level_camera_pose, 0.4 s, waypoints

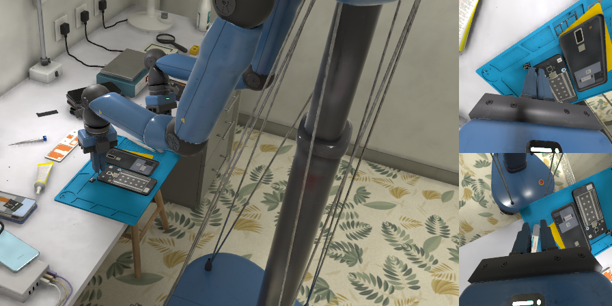R -80 920 1325, 22 88 -42, -52 -26 -81, 22. L -252 941 1159, 0 100 0, 84 -1 54, 6. Base. Camera 989, 8 59 80, 99 -13 0
R480730581522588458448474419022 L437735540500600500584499554006 B500500500

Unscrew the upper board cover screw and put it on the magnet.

L437735540500600500578499562000
